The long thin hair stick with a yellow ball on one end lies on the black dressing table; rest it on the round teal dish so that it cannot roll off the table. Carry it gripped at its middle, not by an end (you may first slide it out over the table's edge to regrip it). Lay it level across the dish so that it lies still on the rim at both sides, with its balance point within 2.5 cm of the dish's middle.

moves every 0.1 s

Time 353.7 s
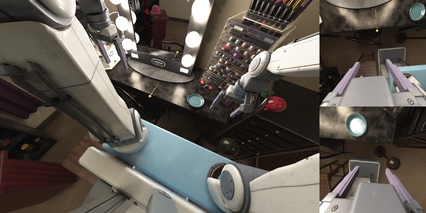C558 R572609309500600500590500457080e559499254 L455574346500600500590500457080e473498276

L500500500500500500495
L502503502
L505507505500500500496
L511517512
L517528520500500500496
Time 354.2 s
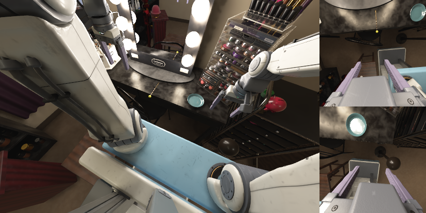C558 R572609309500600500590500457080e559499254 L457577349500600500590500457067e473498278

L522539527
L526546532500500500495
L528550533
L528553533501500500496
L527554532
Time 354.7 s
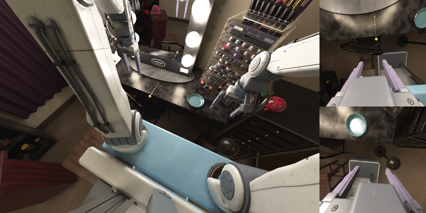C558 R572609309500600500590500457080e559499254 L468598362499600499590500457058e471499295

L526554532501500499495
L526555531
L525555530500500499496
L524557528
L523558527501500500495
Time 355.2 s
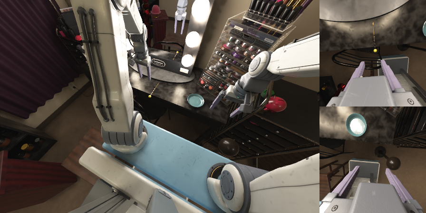C558 R572609309500600500590500457080e559499254 L478621375500600499590500457044e474508319

L521559525
L520560524501500500496
L517560521
L515560518
L511554513
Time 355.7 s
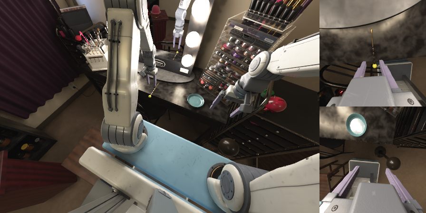C558 R572609309500600500590500457080e559499254 L485645384500600499590500457040e480523339

L508546509
L504535505
L502524502
L501514501
hold
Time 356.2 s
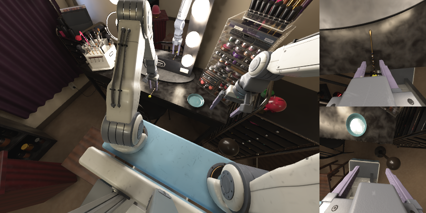C558 R572609309500600500590500457080e559499254 L488660386500600500590500457040e482534347

hold
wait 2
L500501500
L500503500
L500505500
L501506500
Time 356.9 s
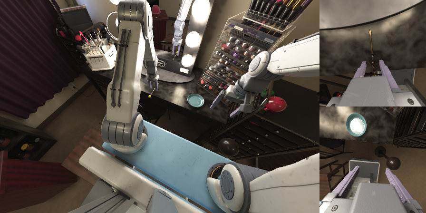C558 R572609309500600500590500457080e559499254 L488661386500600500590500457040e482535348

L501507500
L501507500
L500506500
L500506500
L500506500
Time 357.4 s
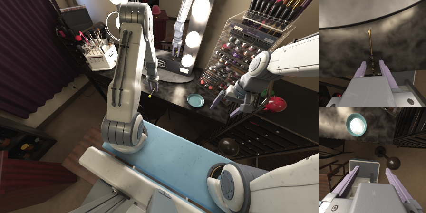C558 R572609309500600500590500457080e559499254 L488664386500600500590500457040e482537349

L500506500
L500500500
hold
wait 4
L500500500500500500460
hold
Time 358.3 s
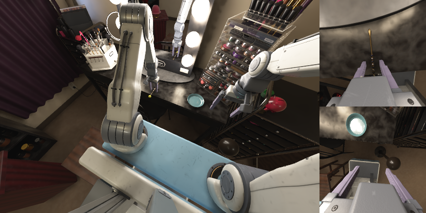C558 R572609309500600500590500457080e559499254 L488664386500600500590500457032e482537349

hold
hold
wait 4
L502495499
L505489498
L513480495
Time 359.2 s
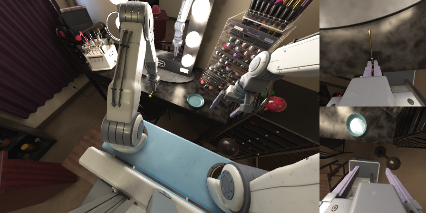C558 R572609309500600500590500457080e559499254 L488663386500600500590500457006e483536349

L523474492
L537470487
L549471482
L558475479
L562480477
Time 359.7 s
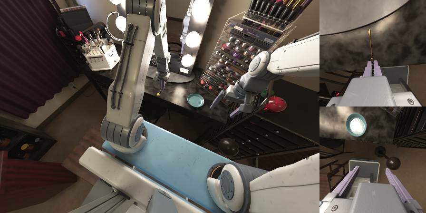C558 R572609309500600500590500457080e559499254 L507651380500600500590501457006e492528340

L564486477
L565489477
L566493477
L566496477
L565500476
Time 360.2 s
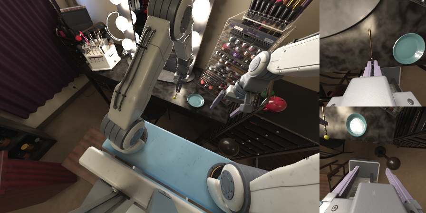C558 R572609309500600500590500457080e559499254 L535647370499600500590501457006e507526332

L565504476
L563507477
L559511479
L549514482
L539516486
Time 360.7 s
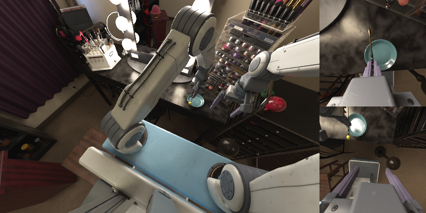C558 R572609309500600500590500457080e559499254 L558650362499600500590501457006e521534327

L526515491
L515512495
L507508498
hold
hold
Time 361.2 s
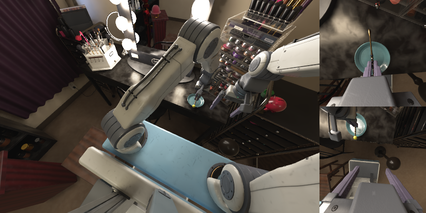C558 R572609309500600500590500457080e559499254 L565655360500600500590500457006e526539326

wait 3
L500502500
L500503501
L501505501
L501504501
L500504500
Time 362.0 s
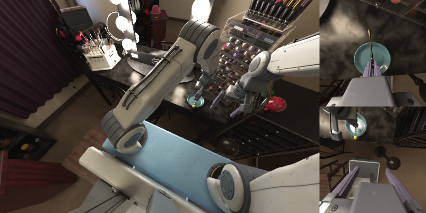C558 R572609309500600500590500457080e559499254 L565656360500600500590500457006e527540327

L500504500
L500504500
L500505500
L500504500
L500505500
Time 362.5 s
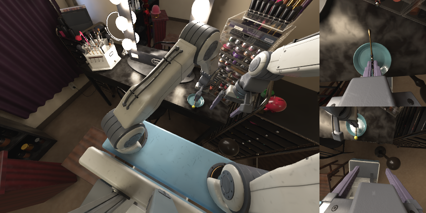C558 R572609309500600500590500457080e559499254 L565658360500600500590500457006e527541327

L500500500
hold
hold
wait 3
L500500500500500500524
hold
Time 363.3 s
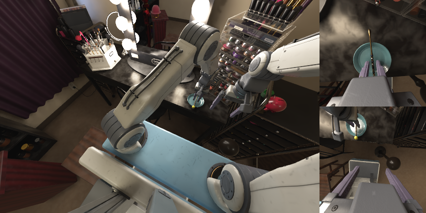C558 R572609309500600500590500457080e559499254 L565658360500600500590500457030e527541327

hold
hold
L500499500500500500528
L499494500
L499487500500500500523
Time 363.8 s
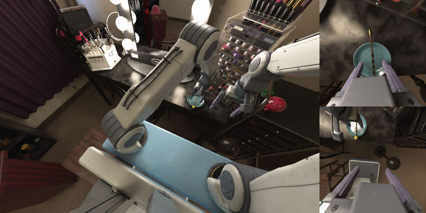C558 R572609309500600500590500457080e559499254 L565657360500600500590500457073e527541327

L495472498
L491457495
L483448491
L475448487
L473458486
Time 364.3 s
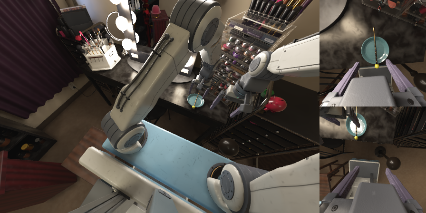C558 R572609309500600500590500457080e559499254 L559639357500600500590500457080e520527322

L477470488
L486483492
hold
hold
L499500500
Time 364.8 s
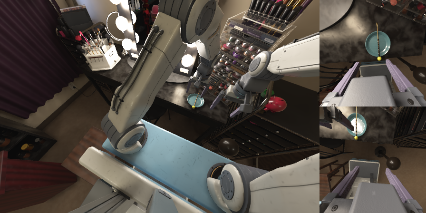C558 R572609309500600500590500457080e559499254 L554633354500600500590500457080e514520318

hold
hold
hold
hold
hold
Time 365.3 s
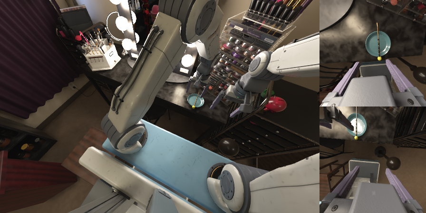C558 R572609309500600500590500457080e559499254 L554633354500600500590500457080e514520318

hold
hold
hold
hold
hold
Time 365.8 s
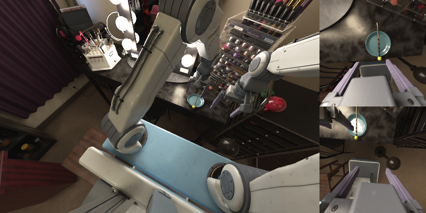C558 R572609309500600500590500457080e559499254 L554633354500600500590500457080e514520318

done
